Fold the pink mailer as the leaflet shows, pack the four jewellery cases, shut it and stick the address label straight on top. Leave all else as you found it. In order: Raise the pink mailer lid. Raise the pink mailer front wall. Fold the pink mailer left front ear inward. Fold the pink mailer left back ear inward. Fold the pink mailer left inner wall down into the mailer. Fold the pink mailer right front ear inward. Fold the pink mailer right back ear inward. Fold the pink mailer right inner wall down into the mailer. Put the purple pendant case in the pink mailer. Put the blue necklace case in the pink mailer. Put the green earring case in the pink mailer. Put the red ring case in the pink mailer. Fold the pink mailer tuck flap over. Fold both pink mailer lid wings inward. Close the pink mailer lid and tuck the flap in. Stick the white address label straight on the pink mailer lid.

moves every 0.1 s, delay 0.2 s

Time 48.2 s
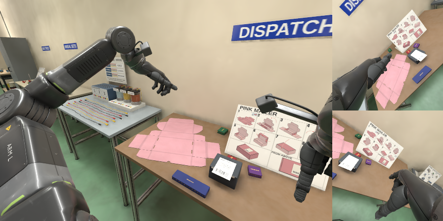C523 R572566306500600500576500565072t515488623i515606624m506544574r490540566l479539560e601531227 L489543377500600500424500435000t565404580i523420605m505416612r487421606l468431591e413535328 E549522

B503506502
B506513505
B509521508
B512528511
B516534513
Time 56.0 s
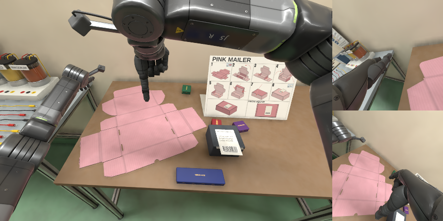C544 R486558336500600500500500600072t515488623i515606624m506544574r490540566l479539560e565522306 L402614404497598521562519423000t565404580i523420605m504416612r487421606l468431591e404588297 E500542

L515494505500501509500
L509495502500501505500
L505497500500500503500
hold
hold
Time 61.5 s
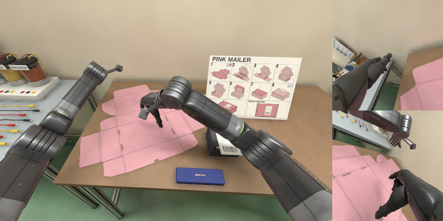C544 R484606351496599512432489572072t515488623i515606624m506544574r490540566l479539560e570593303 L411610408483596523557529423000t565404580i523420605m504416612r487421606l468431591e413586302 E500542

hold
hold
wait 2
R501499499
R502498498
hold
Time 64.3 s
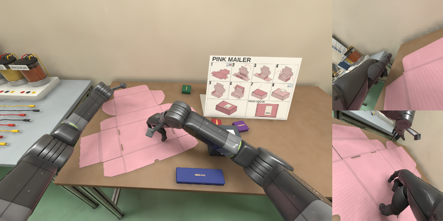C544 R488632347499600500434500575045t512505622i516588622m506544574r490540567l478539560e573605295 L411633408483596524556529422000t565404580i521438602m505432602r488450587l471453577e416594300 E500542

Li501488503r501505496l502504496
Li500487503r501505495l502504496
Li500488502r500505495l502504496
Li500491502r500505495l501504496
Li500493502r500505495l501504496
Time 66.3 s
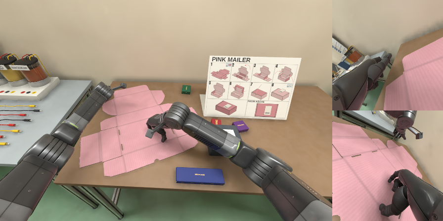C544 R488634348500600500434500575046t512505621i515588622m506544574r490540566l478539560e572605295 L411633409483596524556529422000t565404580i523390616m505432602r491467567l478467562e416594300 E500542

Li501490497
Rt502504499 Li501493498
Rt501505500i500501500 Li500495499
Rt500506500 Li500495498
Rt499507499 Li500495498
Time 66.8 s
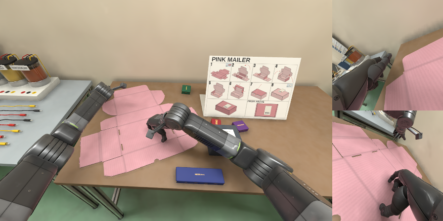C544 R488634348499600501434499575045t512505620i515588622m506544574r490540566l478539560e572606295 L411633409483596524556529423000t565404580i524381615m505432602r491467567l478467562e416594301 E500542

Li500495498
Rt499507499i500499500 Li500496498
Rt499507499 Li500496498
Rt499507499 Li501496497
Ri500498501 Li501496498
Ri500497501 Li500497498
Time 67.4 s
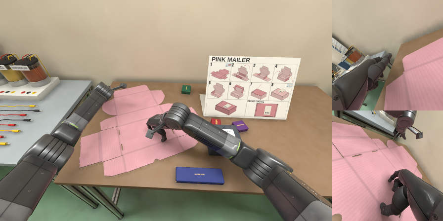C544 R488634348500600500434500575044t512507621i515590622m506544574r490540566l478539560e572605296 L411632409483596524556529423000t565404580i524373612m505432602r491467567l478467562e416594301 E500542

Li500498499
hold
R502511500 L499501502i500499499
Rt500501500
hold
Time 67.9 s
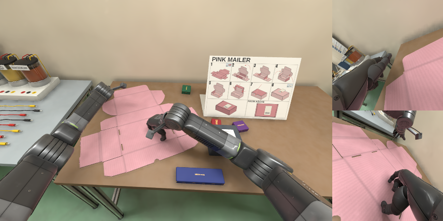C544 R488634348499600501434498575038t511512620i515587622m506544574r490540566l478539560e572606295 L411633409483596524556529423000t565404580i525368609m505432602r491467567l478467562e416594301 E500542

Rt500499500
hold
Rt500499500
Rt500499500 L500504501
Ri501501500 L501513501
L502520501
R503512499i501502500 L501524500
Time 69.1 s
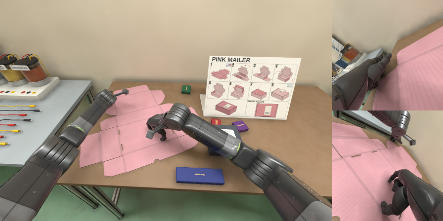C544 R488634348499600501434498575039t511511619i515587622m506544574r490540566l478539560e572606295 L412642409483596524556530423000t565404580i525367608m504432601r491467567l478467562e420596301 E500542

Rt499497500i500503500 L504501495
L503499497
Rt500497500 L503494497
Ri501505501 L503489497
Rt500498501 L503484498
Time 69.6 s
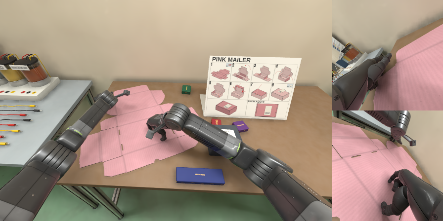C544 R488634348498600501434498575039t511510619i515586622m506544574r490540566l478539560e573606295 L414641406483596524556529422000t565404580i525367608m504427604r491467567l478467562e418598298 E500542

Rt500499501 L503481498
Rt499500501i500507501 L503479497
L504483497
Ri500507500 L503490498
hold
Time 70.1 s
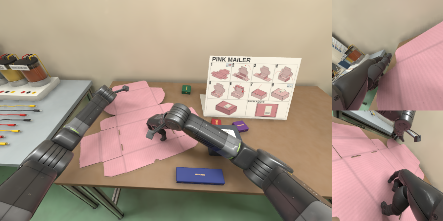C544 R488634348498600501434498575039t511511619i515586622m506544574r490540566l478539560e573606295 L414633405483596524556529423000t565404580i525367608m504427605r491467567l478467562e416597298 E500542

Rt500498501i501507500
Ri501507500
Ri500508500 Li499506505
Rt499497501 Li498505505
Li498514509
Li499515509
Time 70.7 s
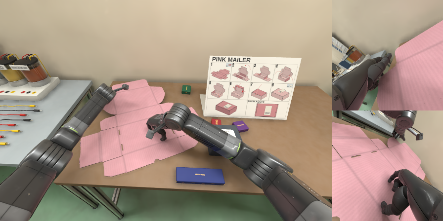C544 R488634348499600501434498575040t511511620i515588622m506544574r490540566l478539560e573606295 L414632405483596524556529423000t565404580i524370611m504427605r491467567l478467562e415597298 E500542

Rt500496501 Li502515508
Li502516506
Li501516505
Li499516504m501506497
Rt500496501 Li499517503
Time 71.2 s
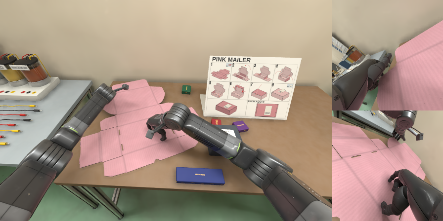C544 R488634348499600501434498575041t511510620i515590622m506544574r490540566l478539560e573606295 L415632405483596524556529423000t565404580i524399626m504427605r491467567l478467562e415597298 E500542

Ri500504500 Li499517501
hold
Ri500503500
Li500497500
Ri500503500
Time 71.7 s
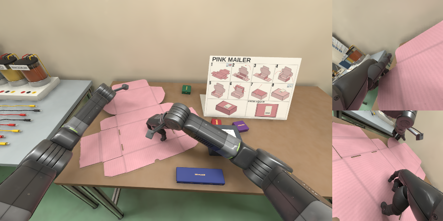C544 R488634348499600501434498575041t511510620i515590622m506544574r490540566l478539560e573606295 L414632405483596524556529423000t564404580i522426629m505428605r491467567l478467562e415597298 E500542

L504498499
Ri500502500 L504496500500501500500
L504494501500503500500
L503490502501504500500e494496500
Rt500496500 L502485500501505499500e489495498
Ri500501500 L501478497502505496500
L501474493503505493500
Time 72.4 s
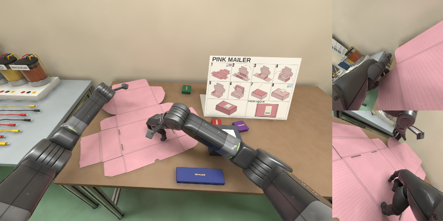C544 R488634348499600501434499575041t511510620i515590622m506544574r490540566l478539560e573606295 L415631406484596524555529421000t565404580i522424630m505429604r491467567l478467562e415596298 E500542

Rt501497501 L502471490503505492500
Rt501497501i500500501 L503470487503506492500
Ri500499501 L504469484503507491500
Rt502497501 L504468481503507490500
L505467478503508489500
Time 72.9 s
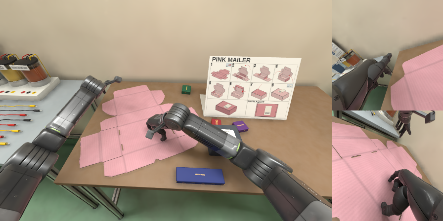C544 R488634348499600501434498575042t510510619i515590622m506544574r490540566l478539560e572606295 L416620403494596529550528418000t565404580i522424630m505433602r491467567l478467562e406595294 E500542

Rt502498501i500499501 L507469474503508489500e475498482
Ri500498501 L509469471503508488500e475497480
Ri500498500 L511470467501509490500
L512471464499510495500
Rt503498500 L514475460498511498500
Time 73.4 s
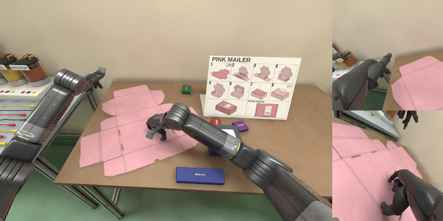C544 R487634348498600501434498575042t511510619i515589622m506544574r490540566l478539560e573606295 L419605393515593534544524414000t565404580i522424630m505433602r491467567l478467562e394595285 E500542

Rt504498500 L515479459498512499500
Ri501497501 L516484457499512500500
Rt503498501 L517487457499511500500
R503512498i500496501 L517493456499511500500
R503513498t503499501 L518498456499512500500
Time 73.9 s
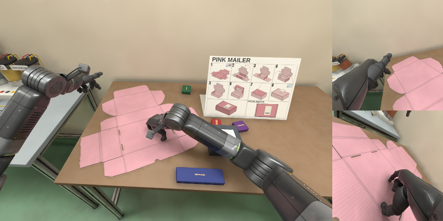C544 R488635349498600501434498575042t511510619i515590622m506544574r490540566l478539560e573606295 L426592371527592529528522406000t565404580i522424630m505433602r491467567l478467562e384593276 E500542

L517502456499512500500
Ri500495500 L517506457499512499500
Rt504500501 L516509461499512499500
L514511466498511500500e485492472
Rt503500501 L508506483499506500500
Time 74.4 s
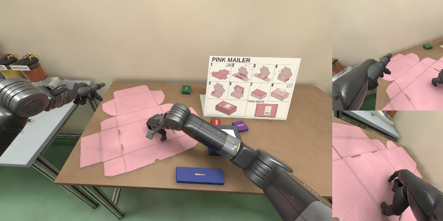C544 R488634349498600502434498575042t511510619i515590622m506544574r490540566l478539560e573606295 L434591349532592523509521403000t565404580i522424630m505433602r491467567l478467562e376592263 E500542

Rt505500500i500494500 L499498508499498500500
Ri500493500 L491492530500492499500
Ri500493501 L486490543500488500500
Rt503499501i500492501 L483492549500487500500
L482496553500487500500
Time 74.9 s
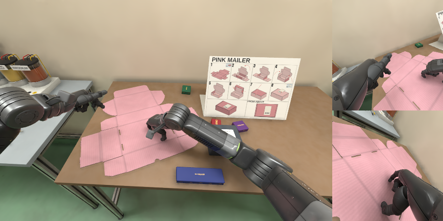C544 R488635349499600501434498575041t511511619i515590622m506544574r490540566l478539560e573606296 L436592345534592521505521402000t565404580i522424630m505433602r491467567l478467562e374590260 E500542

L481503554500487500500
Ri501492501 L482509553501486501500
L483514551501486501500
L485518547501487501500
R504513498i501492500 L488518537501490501500
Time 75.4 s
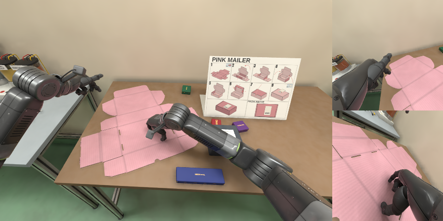C544 R488634349499600501434498575041t511510620i515589622m506544574r490540566l478539560e573606295 L426592370528592527526520406000t565404580i522424630m505433602r491467567l478467562e383593276 E500542

L493514524502493501500
L497508512
L499503505
hold
Rt502500500i500493500
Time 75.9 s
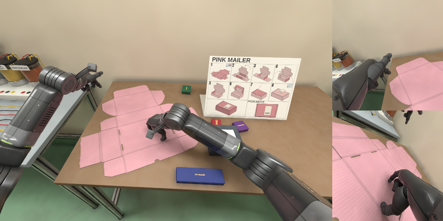C544 R488634349499600501434498575041t511510620i515588622m506544574r490540566l478539560e573606295 L421599386523592533540522411000t565404580i522424630m505433602r491467567l478467562e391595283 E500542

hold
Rt501501500
R503512498
L502499500
hold
L502499500
Rt501501500
Ri501493500
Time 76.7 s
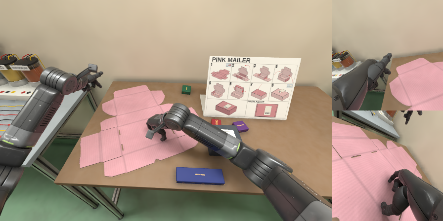C544 R488634349499600501434498575041t511510619i515588622m506544574r490540566l478539560e572606295 L421599386523591533540522411000t565404580i522424630m505433602r491467567l478467562e391595283 E500542

hold
Li498492499
Li498489499
Rt501502500 Li499492499
Li501492499
Li501493499
hold
Li501492499
Ri502494501
Li500493499
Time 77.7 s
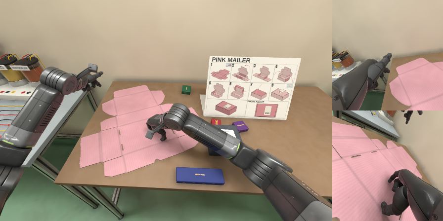C544 R488634349499600501434498575040t511510619i515588622m506544574r490540566l478539560e572606295 L421599386523592533540522411000t565404580i521417629m505433602r491467567l478467562e391595283 E500542

Li500493499
Rt500501500i501494501 Li500493499
Li501493498
Li501493498
Li501493498
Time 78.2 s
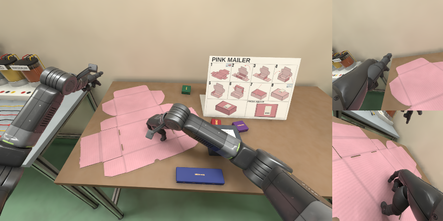C544 R488634349499600501434498575040t511511619i515588622m506544574r490540566l478539560e572606295 L421599386523592533540522411000t565404580i521409628m505433602r491467567l478467562e391595283 E500542

L499508506499497502500
L495523517498494506500i500493498
L492537526496491510500i500493498
L491542529496490512500i500493498
L491542529497490512500i500493498
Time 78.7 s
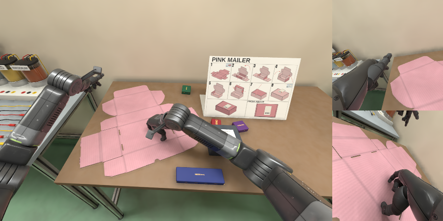C544 R488634349498600502434498575040t511510619i515588622m506544574r490540566l478539560e573606295 L420603389519593533542522412000t565404580i522404627m505433602r491467567l478467562e393595285 E500542

Ri501495500 L491542529497490512500i500493498
L491542529497490512500i501493497
L491542529497490512500i501493497
L492539525497491510500i501493497
L496533517498494507500
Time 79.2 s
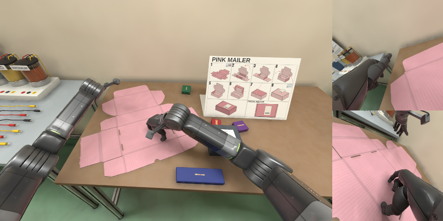C544 R488634349499600501434498575040t511510619i515588622m506544574r490540566l478539560e572606295 L413626404493596527553526419000t565404580i522395625m505433602r491467567l478467562e407597294 E500542

L498528508500497504500i500493497
L500525502i500493497
L502518498i500493497
L506509494i501493497e496506496
L508504491i502494496
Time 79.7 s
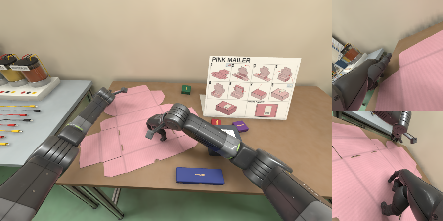C544 R487634348499600501434498575040t511510619i515588622m506544574r490540566l478539560e572606295 L411641410484596524556529422000t565404580i523387621m505433602r491467567l478467562e419595301 E500542

Ri501495501 L509502489i502494496
L507501491499500500500i502494496
L505501494i501494496
L504498497i500494496
Ri501496500 L503494498i500494496
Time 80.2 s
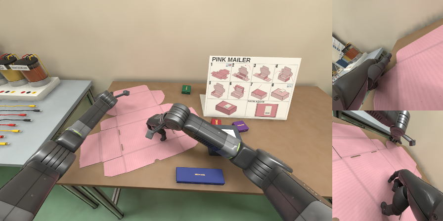C544 R488634348499600501434498575040t511510619i515587622m506544574r490540566l478539560e572606295 L414641406483595525556530423000t565404580i524381618m505428604r491467567l478467562e417598298 E500542

L503488498i500494496
L503483498i500494496
Ri500497500 L504481497i500494496
Ri500497501 L505480497i500494495
L504484497i500494495
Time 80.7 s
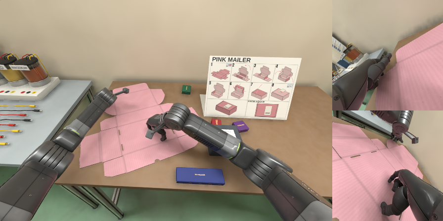C544 R488634348499600501434498575040t511510620i515587622m506544574r490540566l478539560e572606295 L414637405483596524556529423000t565404580i524374614m505427605r491467567l478467562e416598298 E500542

Ri501497501 L504491498i500495495
Li501494495
hold
hold
Ri501498501 Li498513509
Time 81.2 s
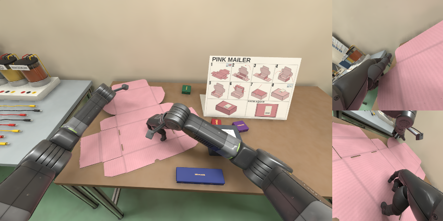C544 R488634348499600501434498575040t511510619i515587622m506544574r490540566l478539560e573606295 L414632405483596524556529423000t565404580i525369610m505427605r491467567l478467562e415597298 E500542

Li497514509
Li498514509
Li500515507
Li502516506
Li501516506
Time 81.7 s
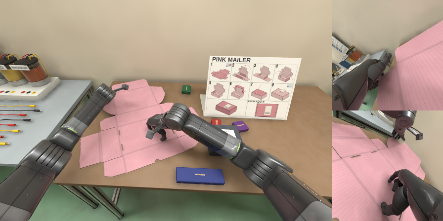C544 R488634348498600501434498575040t511510620i515587622m506544574r490540566l478539560e573606295 L414632405483596524556529423000t565404580i522385620m505427605r491467567l478467562e415597298 E500542

Ri501499500 Li500517504
Li499517503
Li499517502
Li499517500
Li499517499
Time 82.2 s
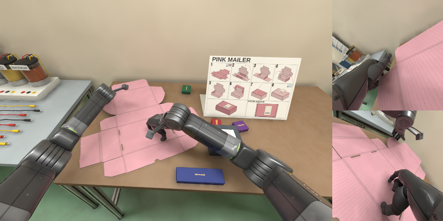C544 R488634348499600501434498575040t511510619i515588622m506544574r490540566l478539560e573606295 L414632405483596524556529423000t565404580i523412628m505427605r491467567l478467562e415597298 E500542

Ri500499501 Li499517498
Li499514497
L504498499i499511497
L504496498500501500500i499515496
L505494498500502500500i499515495
